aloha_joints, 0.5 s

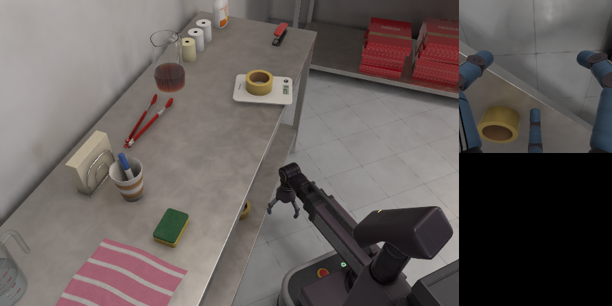R joints -5 26 26 0 -90 -140, 542 44 272, 0 0 -100, -82 57 0, 116, tips 0 -66 147, 57 33 147, -57 32 147. Torso joints 38. Camera -273 678 1693, 63 -28 -73, -41 -91 0
[-0.086, 0.026, 0.026, 0.005, -1.568, -2.446, 0.82, 0.000, -0.066, 0.147, 0.057, 0.033, 0.147, -0.057, 0.032, 0.147, 0.038]

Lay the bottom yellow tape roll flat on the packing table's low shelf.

[-0.053, 0.020, 0.020, -0.001, -1.570, -2.480, 0.82, 0.000, -0.067, 0.147, 0.058, 0.032, 0.147, -0.058, 0.033, 0.147, 0.038]
